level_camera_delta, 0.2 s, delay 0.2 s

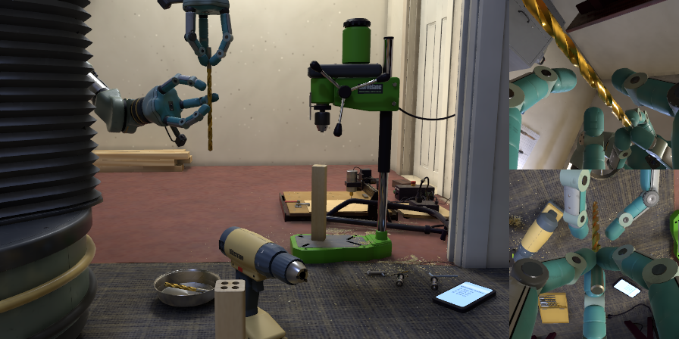R -94 -71 960, 0 100 0, 71 0 71, 3, tips 0 -6 146, 8 6 146, -11 7 146. L -101 7 959, 86 -17 -48, 49 1 87, 33, tips 0 25 147, 21 -13 147, -21 -13 147. Camera 458, 0 16 99, 100 1 0

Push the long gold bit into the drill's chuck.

R500500500500500500499t499512494i480492488m519490487 L499498500500500500493t500495500i495503500m505503500
